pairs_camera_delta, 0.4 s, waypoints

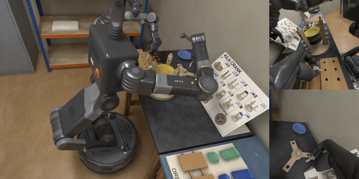R 381 -196 1200, -11 68 73, 66 -50 57, 8, tips 14 34 124, 24 57 126, 6 57 126, -11 43 56, -22 42 51. L 106 -266 1287, -33 76 56, -56 -64 53, 8, tips 15 -36 124, 24 -59 125, 6 -59 125, -10 -40 59, -21 -40 53. Base. Camera 1669, 11 -68 -73

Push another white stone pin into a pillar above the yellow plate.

R: rotation rx=+0.0 ry=+0.1 rz=-0.2 grip=-8 thumb thumb_x=+1 thumb_y=+8 thumb_z=-3 index index_x=-1 index_y=-4 index_z=-2 middle middle_x=+1 middle_y=-3 middle_z=-2 ring ring_x=+0 ring_y=+0 ring_z=+0 little little_x=+1 little_y=+0 little_z=+0 | L: position x=+74 y=+0 z=-44 rotation rx=-18.5 ry=-44.0 rz=+4.0 grip=-8 thumb thumb_x=+1 thumb_y=-9 thumb_z=-3 index index_x=-1 index_y=+3 index_z=-1 middle middle_x=+0 middle_y=+5 middle_z=-2 ring ring_x=+0 ring_y=-1 ring_z=-2 little little_x=+0 little_y=-1 little_z=-1 | base forward=+0 left=+0 turn_left=+0.0
